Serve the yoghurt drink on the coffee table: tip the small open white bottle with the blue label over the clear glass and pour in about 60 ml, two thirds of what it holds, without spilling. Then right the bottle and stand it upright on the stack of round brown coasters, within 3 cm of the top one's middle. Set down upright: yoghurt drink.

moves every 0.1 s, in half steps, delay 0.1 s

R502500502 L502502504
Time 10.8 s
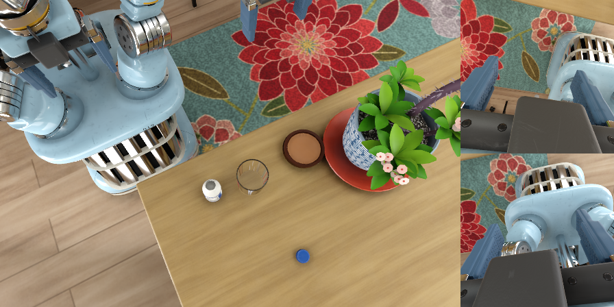C570 R438603323500600500411500455094e368572333 L520604351501600500411501454094e471574407

R508508497498496498500
R515522491497488492500
R525538482495478486500
R532548474493470482500
R538554469493466482500
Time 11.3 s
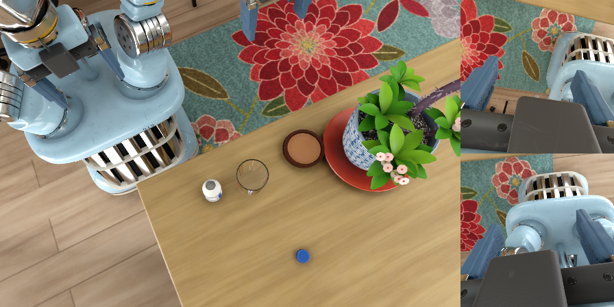C570 R443611319509600497419506441094e365572332 L520604351500600500411501454094e471574407

R540556467493466481500
R540556467492466479500
R540554469492466479500
R540554469492464479500
R540554469493464481500
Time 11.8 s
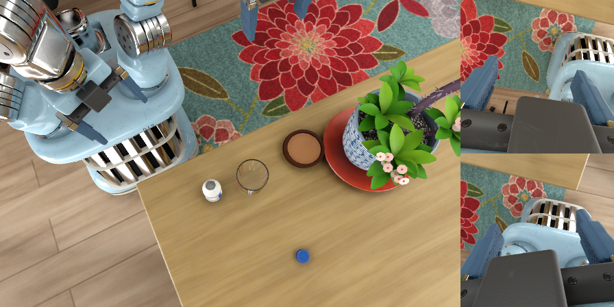C570 R452623312525597497439513422094e363572329 L520604351501600500411501454094e471574407

R540554467492466479500
R538554467492466479500
R536556467492466479500
R536556467490466479500
R536556469492466479500
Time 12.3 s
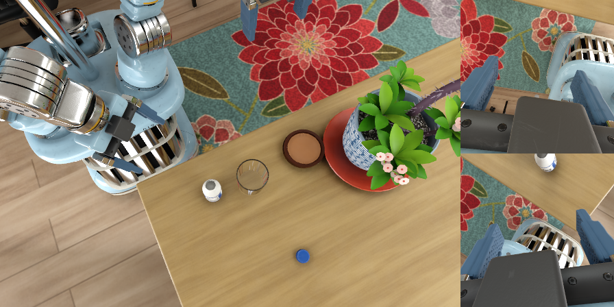C570 R462638302543590501470515406094e363574324 L520604351501600500411501454094e471574407

R536556469493464481500
R536556469493466481500
R534558469492466479500
R532558470492466479500
R530558472492466479500
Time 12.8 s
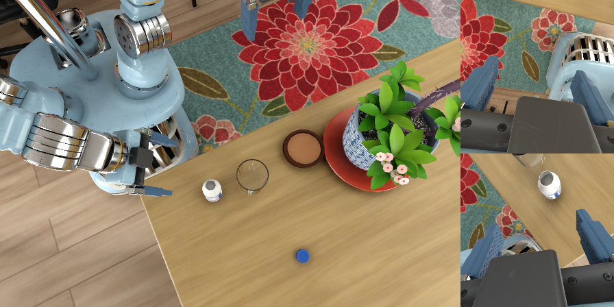C570 R469650296555583510498513401094e367578313 L520604351501600500411501454094e471574407

R528560474492464479500
R526560474493466481500
R522560474493466481500
R518558479493468481500
R511552483495472482500
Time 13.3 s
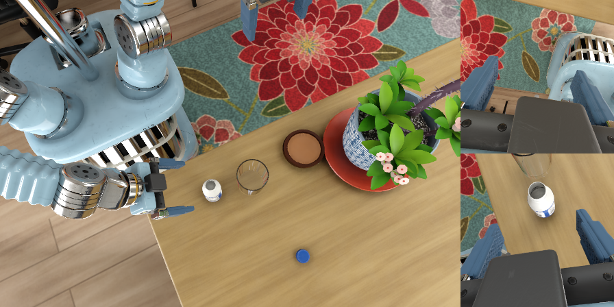C570 R474665289563574522529504404094e370589297 L520604351501600500411501454094e471574407

R505542490497478486500
R504528494497486492500
hold
hold
hold
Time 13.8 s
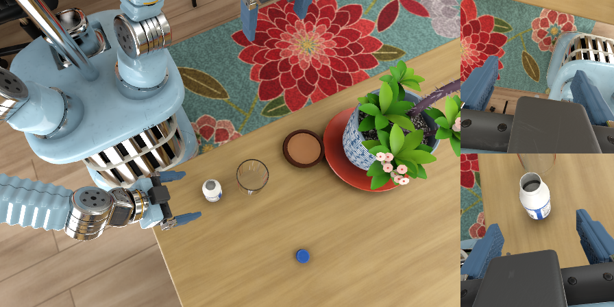C570 R475671287565571528539500408094e369595289 L520604351501600500411501454094e471574407

hold
hold
R502502502
R502504502
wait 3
R515518509
R531538514
R548558521
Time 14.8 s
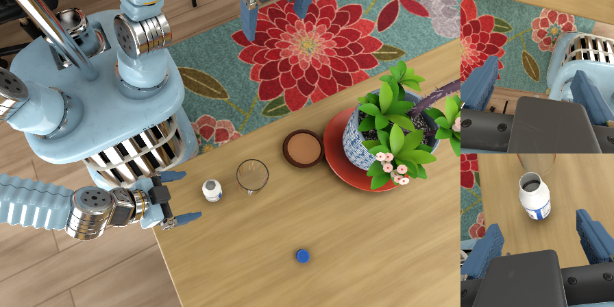C570 R477673288565571528539500408094e372597288 L520604351501600500411501454094e471574407

R556566522500500500486
R554564524
R546554521500500498472
R533538516
R523526510
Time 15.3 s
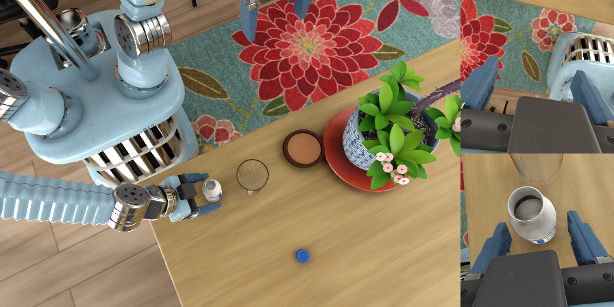C570 R488687293565570528540500408064e385606286 L520604351501600500411501454094e471574407

R512514505
hold
hold
R500500502500500502460
R500500502500500502460
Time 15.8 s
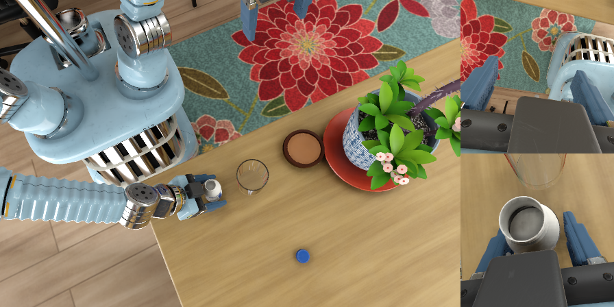C570 R490689294565570528539500408064e386607286 L520604351501600500411501454094e471574407

R502502502500500500460
R502502502500500500460
R502502502500500500490
R502502502498500500490
R502502502498500500490
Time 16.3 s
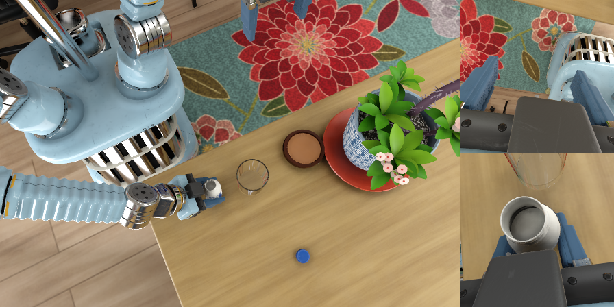C570 R490689294565571528539500408045e386607286 L520604351501600500411501454094e471574407

hold
hold
hold
hold
R502488500496500502500
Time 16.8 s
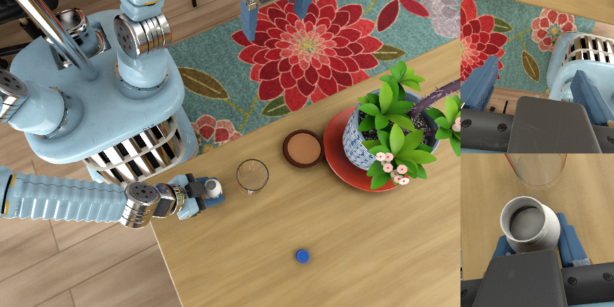C570 R490689294565571528539500408045e386607286 L520604351501600500411501454094e471574407

R502474498492500507500
R504462496483498513500
R506462494475496520500
R511460491470494522500
R515462487468494524500
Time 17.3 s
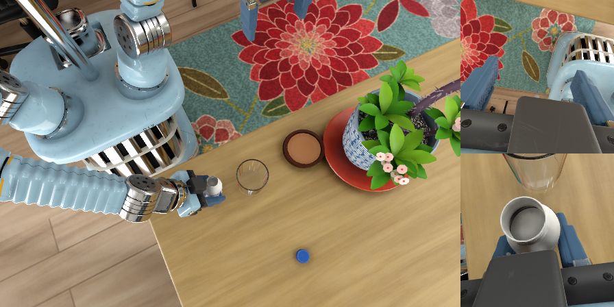C570 R491682293557580520542492409045e392597298 L520604351501600500411501454094e471574407

R523466482466494525500
R529470480466494525500
R534476475466494525500
R538482473466494525500
R538490473466494523500
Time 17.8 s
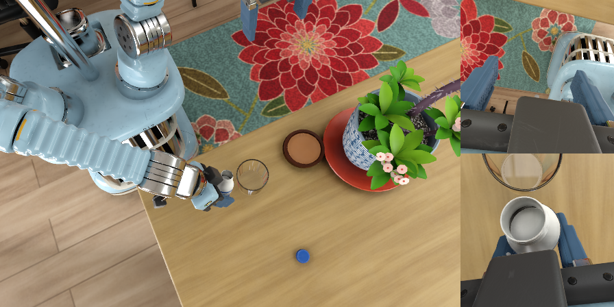C570 R498674287537593496551477417045e405597312 L520604351501600500411501454094e471574407

R538494475467494518500
R531498480473496514500
R525500484481498511500
R515500491488498507500
hold
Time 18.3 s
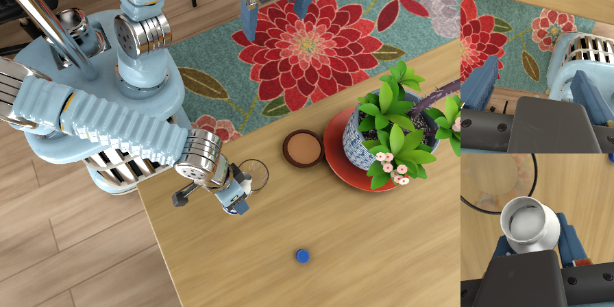C570 R504673283526594480557468424045e416605319 L520604351501600500411501454094e471574407

hold
hold
hold
R502502502
hold
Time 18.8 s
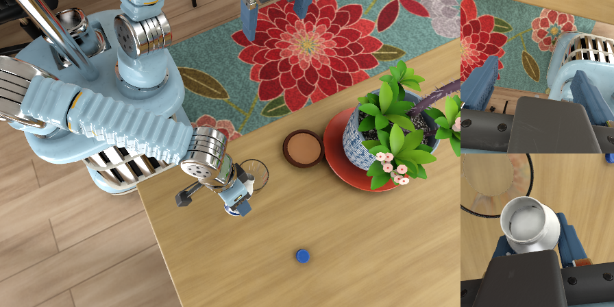C570 R504673282526594479557467425045e416605319 L520604351501600500411501454094e471574407

hold
hold
hold
hold
hold
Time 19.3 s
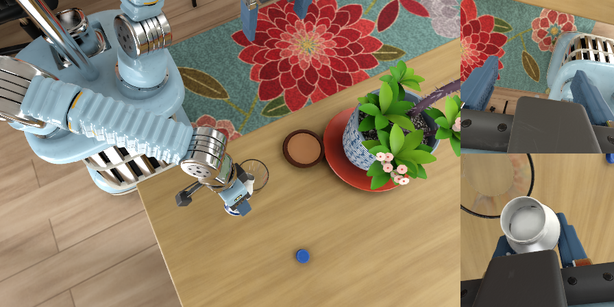C570 R504673282526594479557467425045e416605319 L520604351501600500411501454094e471574407

hold
hold
R502496500492500505500
R502494500483500511500
R502492500473500516500
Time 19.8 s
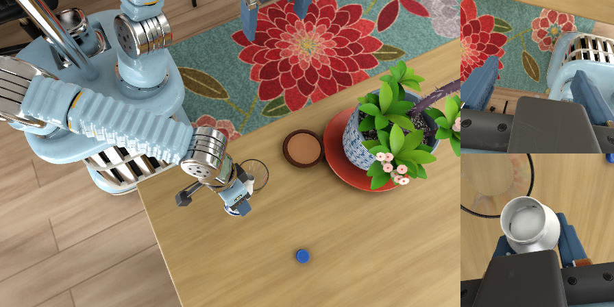C570 R504673282523594474558465426045e418605321 L520604351501600500411501454094e471574407

R500490498467502520500
R500488496465502521500
R500488496466500523500
R500490494466500523500
R499490492463500521500
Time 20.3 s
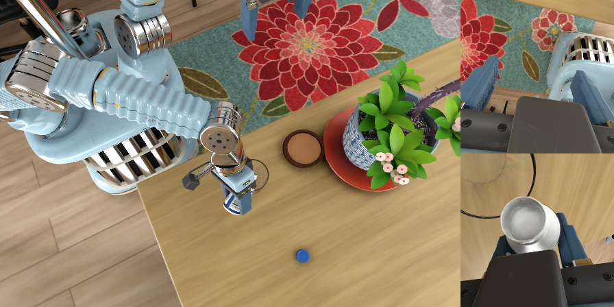C570 R503670282509587452564458436045e425610332 L520604351501600500411501454094e471574407

R500490494469500518500
R502490496475500516500
R502494498483500511500
R504496500486500507500
R504498500490500505500
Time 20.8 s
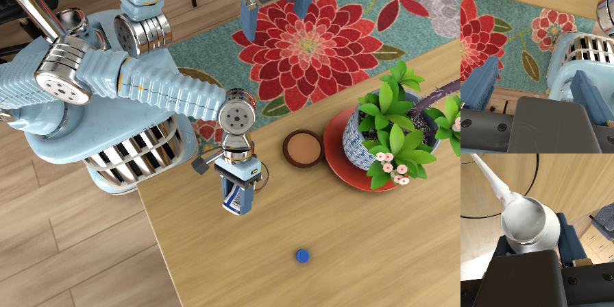C570 R503668280498575434570454446045e429616338 L520604351501600500411501454094e471574407

R504496500492500505500
R504496500492500505500
R504498500492500505500
R504498500494500502500
R504498500494500502500
